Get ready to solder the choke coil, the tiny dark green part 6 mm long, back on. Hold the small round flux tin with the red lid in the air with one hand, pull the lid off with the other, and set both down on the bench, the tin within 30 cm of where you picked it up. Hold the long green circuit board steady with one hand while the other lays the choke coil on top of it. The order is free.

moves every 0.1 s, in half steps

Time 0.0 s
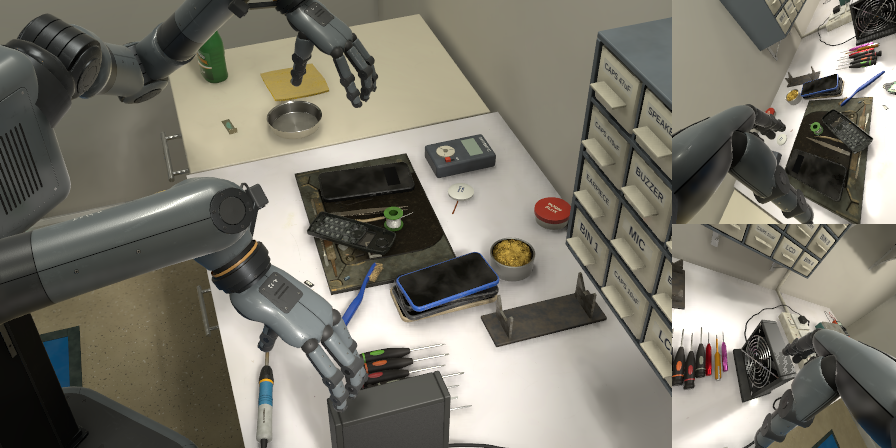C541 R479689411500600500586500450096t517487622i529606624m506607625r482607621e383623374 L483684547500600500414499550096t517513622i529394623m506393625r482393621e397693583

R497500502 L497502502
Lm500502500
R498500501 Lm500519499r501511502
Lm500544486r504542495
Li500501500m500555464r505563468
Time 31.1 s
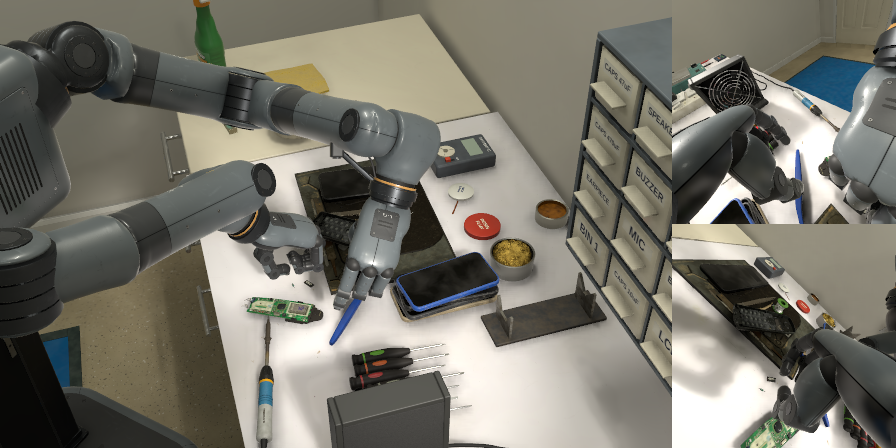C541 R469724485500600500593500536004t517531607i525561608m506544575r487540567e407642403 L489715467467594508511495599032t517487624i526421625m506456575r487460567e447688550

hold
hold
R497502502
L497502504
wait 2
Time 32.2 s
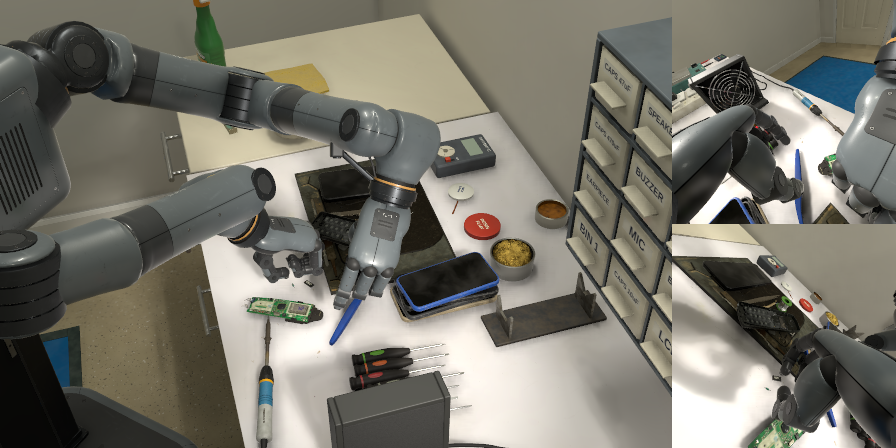C541 R468728486500600500593500537005t517531608i525561608m506544575r487540567e407644405 L489715467467594508511495599032t517487624i526421625m506456575r487460567e447688550

R494536506
R496526505
R497520502
R496516500
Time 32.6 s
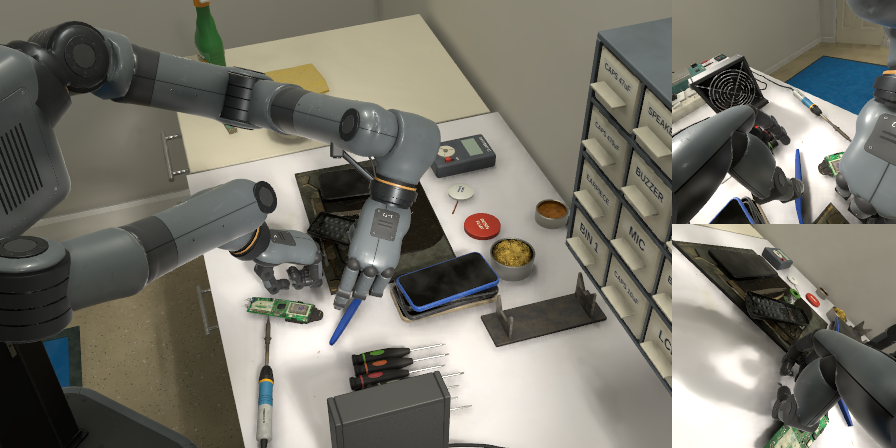C541 R468734487500600500593500536005t517531608i525561608m506544575r487540567e408648406 L489715467467594508511495599032t517487624i526421625m506456575r487460567e447688550

R497512499
R497510499
R498510501
Rt500500501i500501501
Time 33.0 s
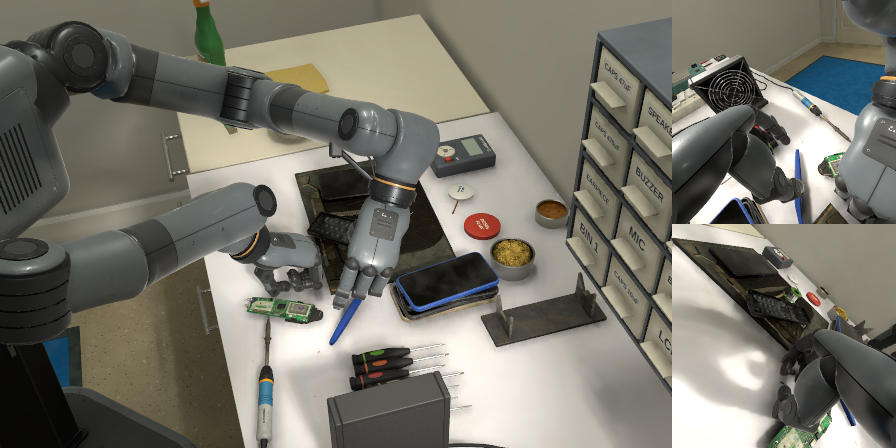C541 R468735487500600501593500536004t517531607i525560608m506544575r487540567e408648406 L489715467467594508511495599032t517487624i526421625m506456575r487460567e447688550

hold
hold
R497508499
R497506499t500500502
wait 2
Rt500502501i500498501
R498506501t500504500i500495500
hold
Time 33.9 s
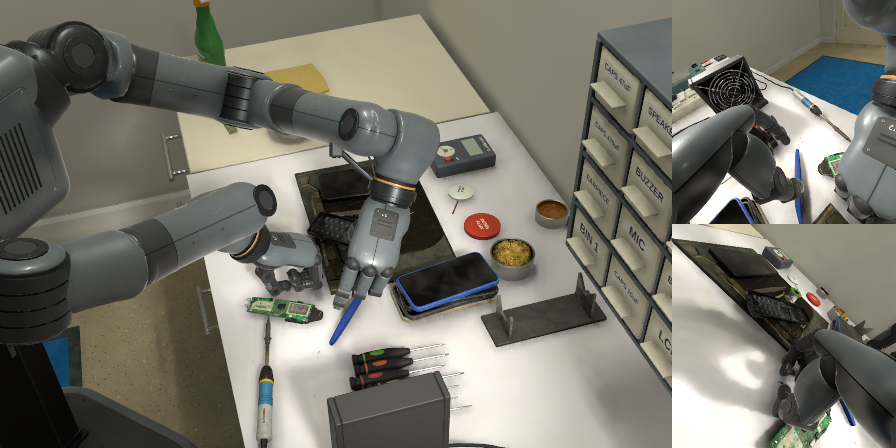C541 R468735487500600501593499536002t517533607i525560609m506544575r487540567e408648406 L489715467467594508511495599032t517487624i526421625m506456575r487460567e447688550

Rt500503500i500495500
Rt500502500i500496500
Rt500502501i500496501
Rt500503501i500496501
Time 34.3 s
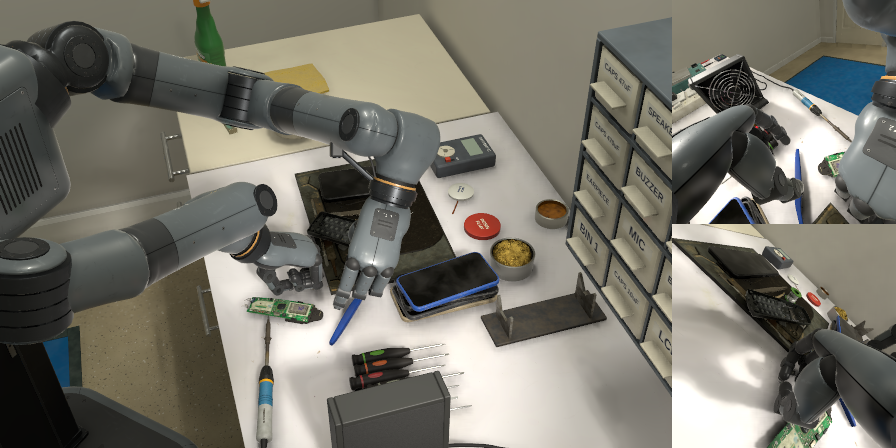C541 R468735487500600501593500536000t517537607i524553608m506544575r487540567e408648406 L489715467467594508511495599032t517487624i526421625m506456575r487460567e447688550

Rt500503501
Rt500503500
Rt500499500i500499499
Rt501502499i500497498m500500498r500500498
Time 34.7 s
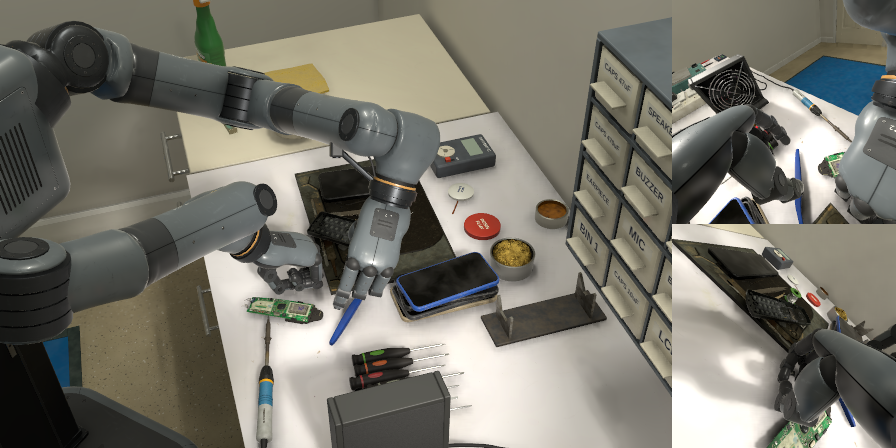C541 R468735487500600501593499536000t517539608i524551609m506544575r487540567e408648406 L489715467467594508511495599032t517487624i526421625m506456575r487460567e447688550

Rt501503498i500496497m500500497r500500497
Ri500496498m500500497r500500497
R495500498m500500497r500500497
R495492498m500500497r500500497
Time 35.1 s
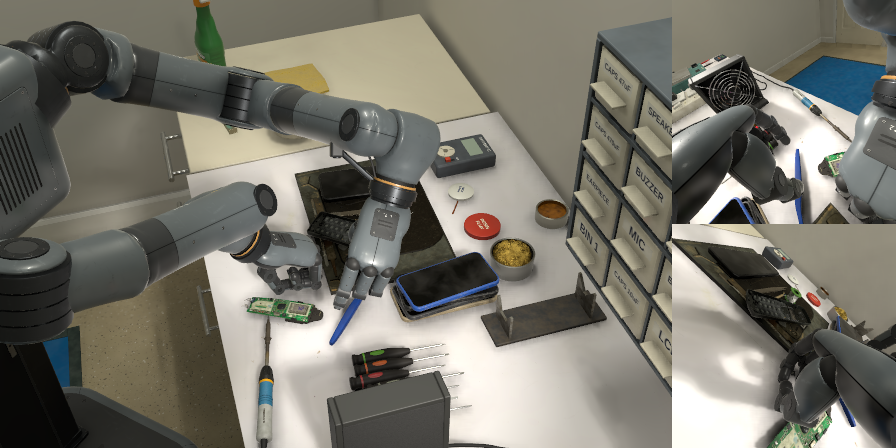C541 R468735487500600500593500536000t517539607i524551609m506544572r487540564e408648406 L489715467467594508511495599032t517487624i526421625m506456575r487460567e447688550

R497486499
R498482501m500500497r500500497
R497478499
R496476497m500500497r500501498
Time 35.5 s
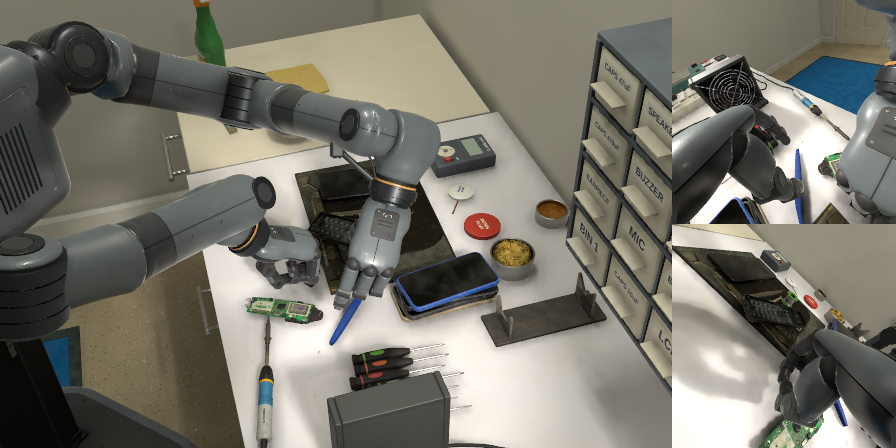C541 R468731487500600500593500536000t517539607i524550609m506544568r487540560e408646405 L489715467467594508511495599032t517487624i526421625m506456575r487460567e447688550

R500472496
R500472496
R498484497m500501499r500501499
R497496499
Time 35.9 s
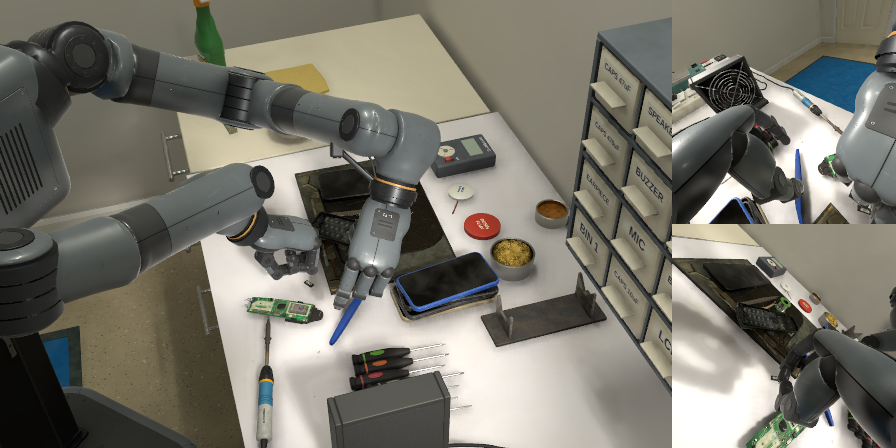C541 R468726486500600500593500537000t517539607i524550609m506544566r487542559e407643404 L489715467467594508511495599032t517487624i526421625m506456575r487460567e447688550

hold
hold
R477510483 L486508503
R456518465 L472518507
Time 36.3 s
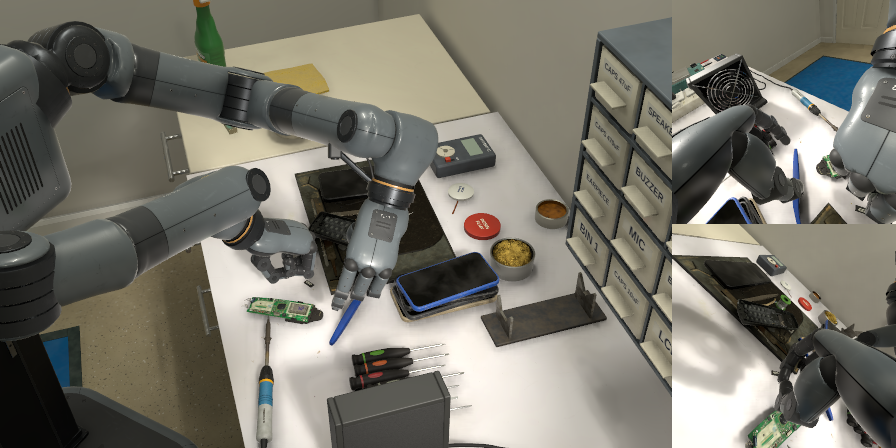C541 R466727483500600500593500536000t517539607i524550609m506545565r487542558e406642402 L487717468467594508511495599032t517487624i526421625m506456575r487460567e447688550

R444520458 L456528511
R448520460 L443536513
R466514475 L442542514
L446544514e478512519
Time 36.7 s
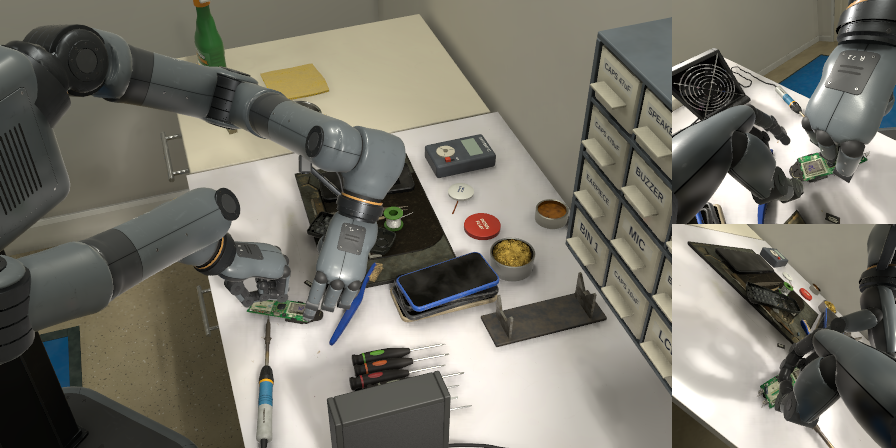C541 R457730476501600501593499536000t517539607i524550609m506545565r487542558e403642394 L476724470467594508511495599032t517487624i526421625m506456575r487460567e440692557

L465538510
L483530507
L495526503
L498524501
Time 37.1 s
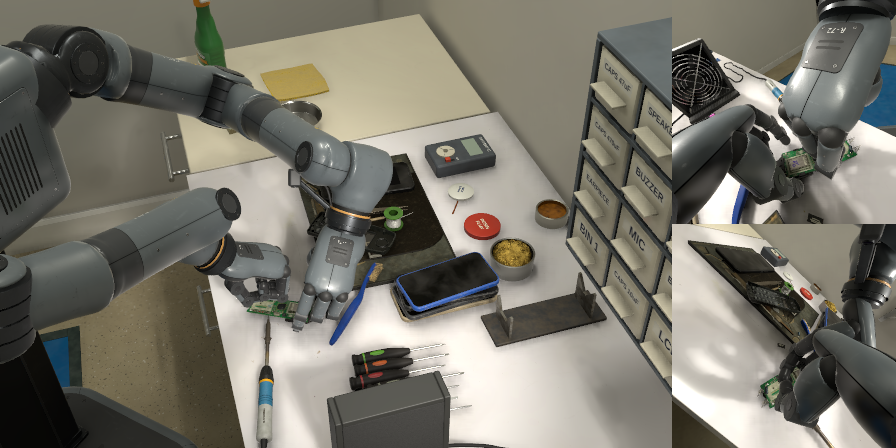C541 R457730476500600500593500536000t517539607i524550609m506545565r487542558e403642394 L473731471467594508511495599032t517487624i526421625m506456575r487460567e436693560

L498520501
L498516501
L499518503503500501500t500499500
hold
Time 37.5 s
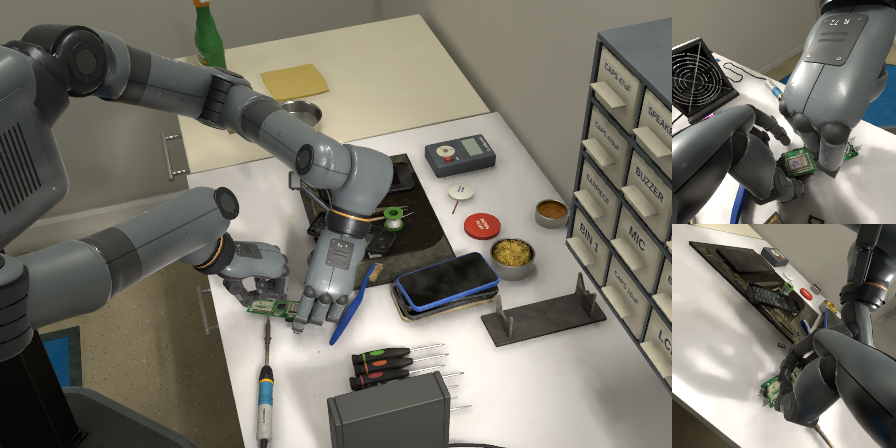C541 R457730476500600500593500536000t517539607i524550609m506545565r487542558e403642394 L473731470467594508511496599032t517488624i526422625m506456575r487460567e436694560

Li500498500
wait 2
Li500498501
R503504501 Lt499498500i500497501
R504504500
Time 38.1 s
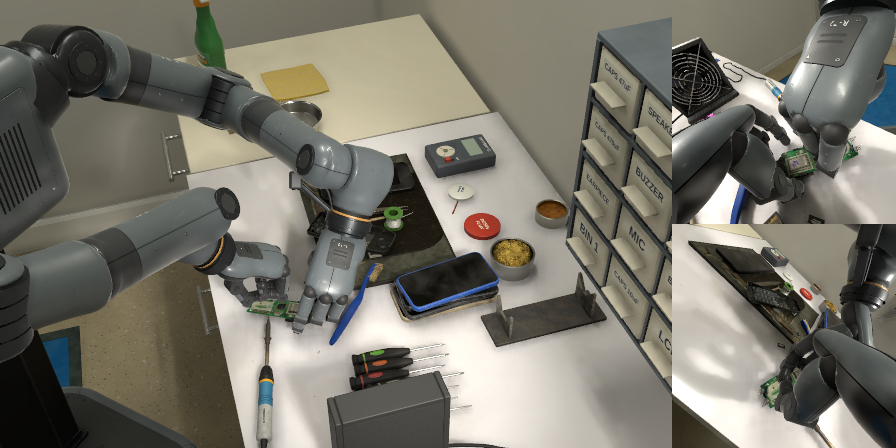C541 R457730476500600500593499536000t517539607i524550609m506545565r487542558e403642394 L473731470467594508512496599032t517487624i526422625m506456575r487460567e437694559

hold
L497518504t499498500
hold
Lt499497500i500496501
Rt500503499 L497514504t500494500i500505501
Rm500499501r500500501 L497506504t500489500i499511500
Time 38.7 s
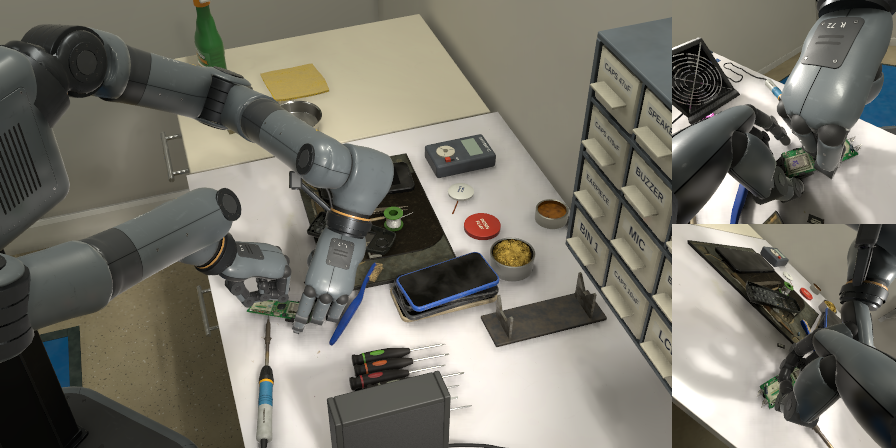C541 R458730476500600500593500536000t517539607i524550609m506545565r487542558e403642394 L473731471467594507511496599030t517486624i526422625m506456575r487460567e436694560

L497504504t500488500i499513500
Rm500500502r500499501 L497504504t500489500i499508499
Ri500496498r500499501 Lt500496500i500504500
Rm500500501 Lt500498499i499506498m500500499r500500499
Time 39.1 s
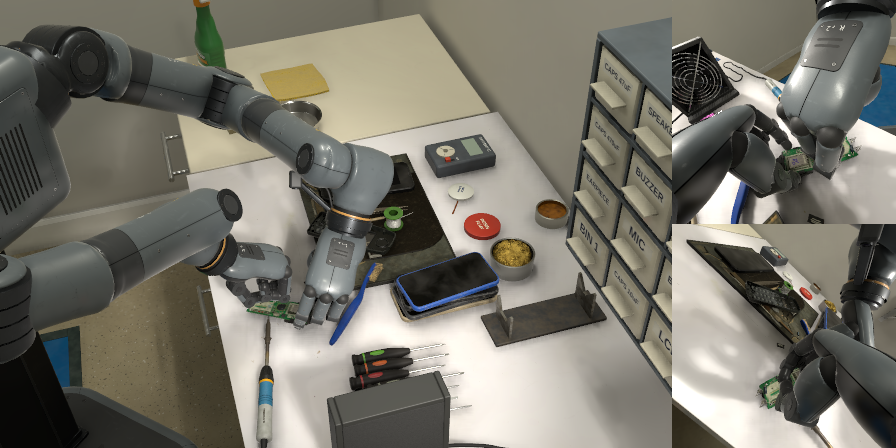C541 R458730476500600500593500536000t517539607i524550609m506544567r487541560e403642394 L473730471467594508511495599017t517476624i526430626m506456575r487460567e437693560

R497506499 Lt500496498i499510497m500500497r500500497
R497512499 Li499510498
R498516501 Lt501493499m500500497r500500497
R497516504 Lt501492499m500500497r500500497
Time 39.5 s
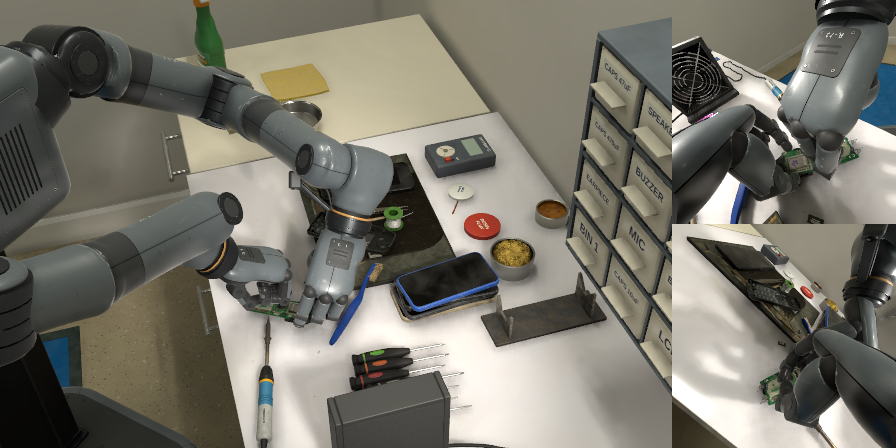C541 R458731476500600500593500536000t517539607i524550609m506544568r487541560e403643394 L473731471467594508511495599017t516478623i525433625m506456572r487460564e437693560

R497514502
R497512502 Lm500500497r500499498
R498510501
hold
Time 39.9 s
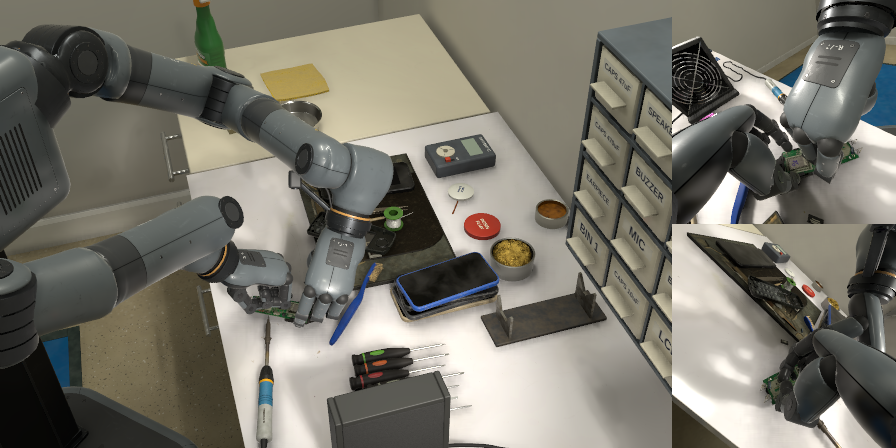C541 R458733476500600500593499536000t517539607i524549609m506544568r487541560e403644395 L473730471467594508511495599016t517477623i525433625m506456569r487459561e437693560

R497510502
hold
hold
R498508501t501502500i500498499
R498506501t500500501i500500501
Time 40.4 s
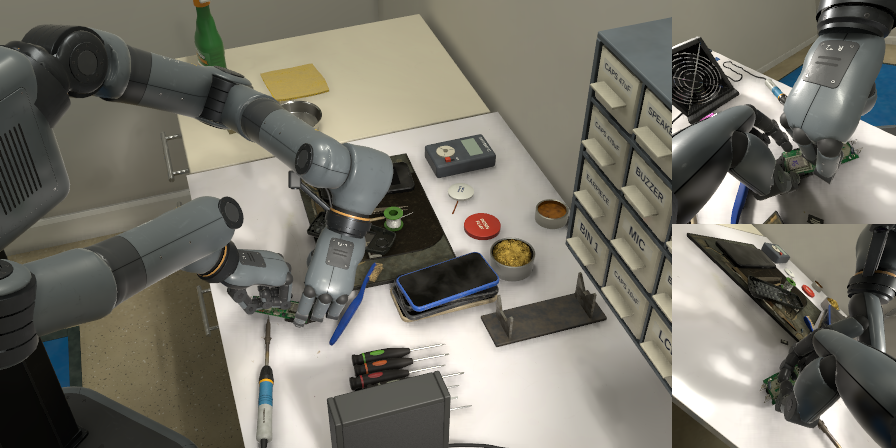C541 R458733476500600501593499536000t517539607i524549608m506544568r487541560e403644394 L473730471467594509511495599016t517477623i525433625m506456568r487459561e437693560

Rt500499500i500501500
Rt500498500i500502500
Rt500497500i500503500
R497504502t500496500i500504500
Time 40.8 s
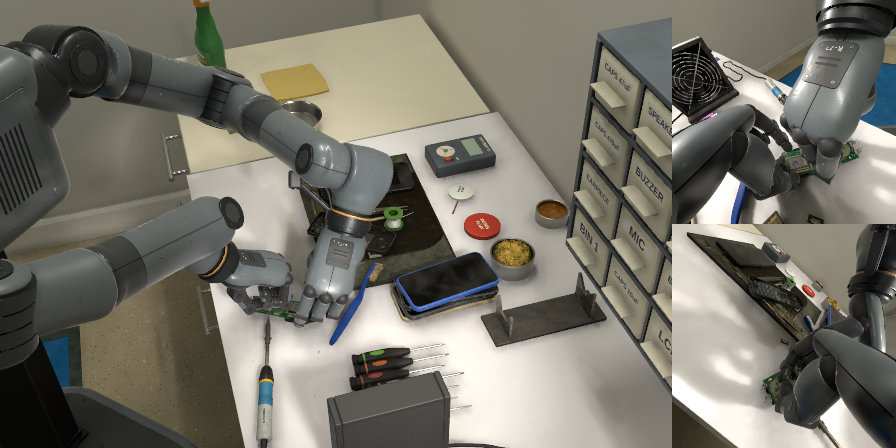C541 R458733476500600500593499536000t517538606i524550608m506544568r487541560e403644395 L473730471467594508511495599016t517477623i525433625m506456568r487459561e437693560

R497500502t500489502i501514501m500500503r500499503
R498494501t500488502i501516501m500500505r500499505
R498488501t500492501i501514501m500500505r500499505
R497482502t500499500i500504501m500500504
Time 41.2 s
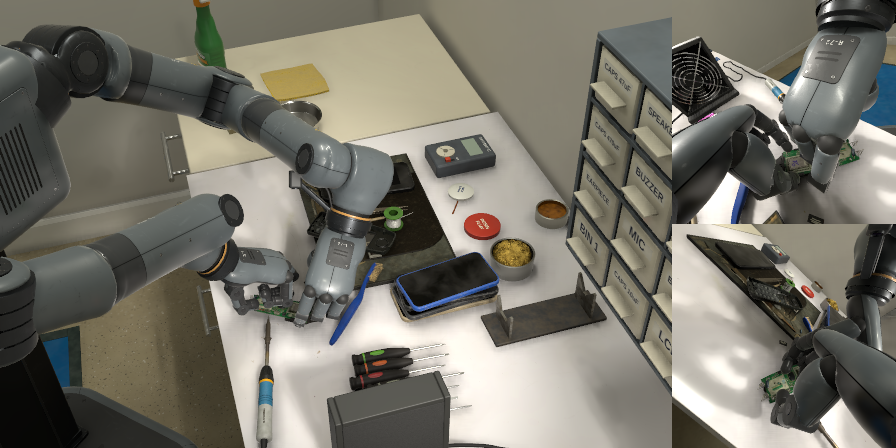C541 R458732476500600500593500536012t517526608i526565609m506544572r487540564e403643394 L473730471467594508511495599016t516477623i525433625m506456568r487459561e437693560

R497476502t501504499i500498500r500500502
R498472501i500496500
R497470499m500500501
R497472499
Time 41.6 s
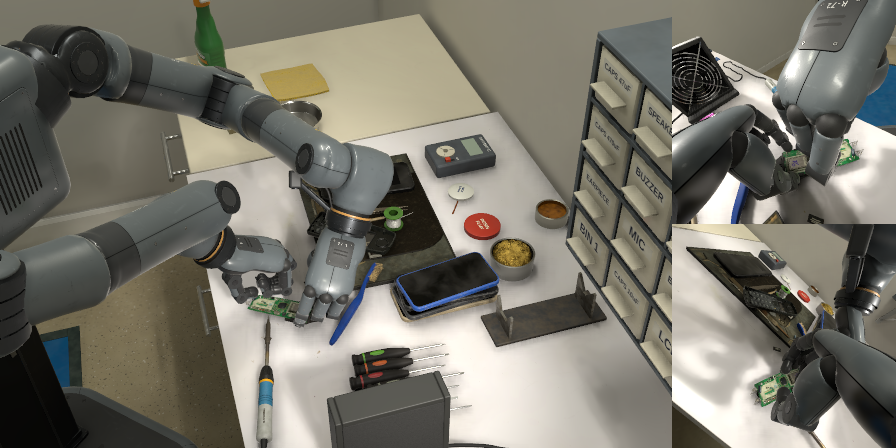C541 R458726476500600500593500536007t517530607i525563609m506544574r487540566e402639393 L473730471467594508511495599016t516477623i525433625m506456568r487459561e437693560

R498482501i500499500
hold
hold
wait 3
R497502502
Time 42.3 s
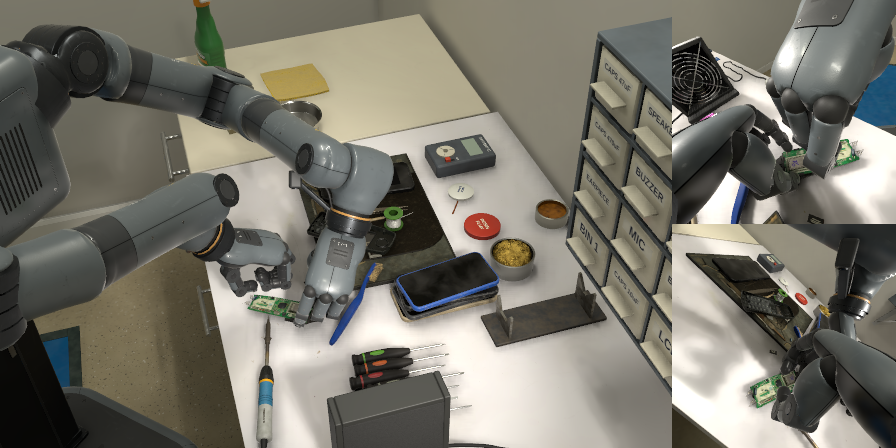C541 R458723476500600500593500536006t518530607i525562609m506544575r487540566e402638393 L473730471467594509511495599016t516477623i525433625m506456568r487459561e437693560

R495502503
hold
hold
hold
R495494503 Lt501496499i500503499
